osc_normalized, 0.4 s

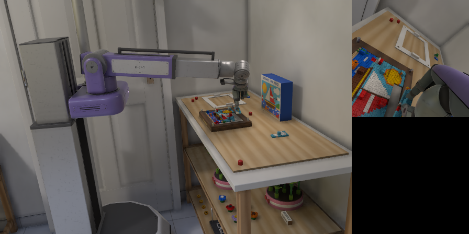R 689 26 83, 1 -1 -100, 10 100 -1, 0, tips 16 40 122, 15 64 122, 7 34 80, -8 30 71, -17 31 63. Base. Camera 384 -1516 582, 0 95 -33, 100 -3 -8

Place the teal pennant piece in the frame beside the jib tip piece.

[-0.055, 0.058, -0.104, 0.008, -0.002, 0.248, 1.00, 0.000, 0.000, 0.000, 0.000, 0.000, 0.000, 0.000, 0.000, 0.000, 0.000, 0.000, 0.000, 0.000, 0.000, 0.000, 0.000, 0.000, 0.000]
